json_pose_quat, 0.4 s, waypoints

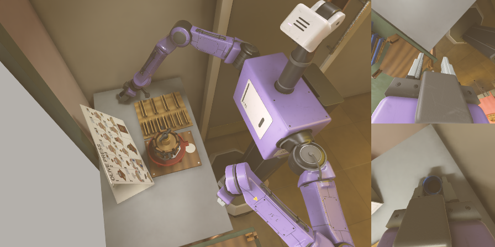R 642 -481 24, 60 -23 -76, -36 -93 0, 43. L 331 262 260, 0 0 -100, -87 -49 0, 47. Base. Camera 541 406 1085, -16 -49 -86, -96 28 2
{"right": {"position": [0.642, -0.481, 0.024], "rotation": [0.061, 0.923, -0.170, 0.339], "gripper": 0.043}, "left": {"position": [0.331, 0.262, 0.260], "rotation": [0.000, 0.864, -0.504, 0.001], "gripper": 0.047}, "base": [0.000, 0.000, 0.000]}

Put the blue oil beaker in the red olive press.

{"right": {"position": [0.631, -0.470, 0.045], "rotation": [0.062, 0.923, -0.173, 0.338], "gripper": 0.040}}
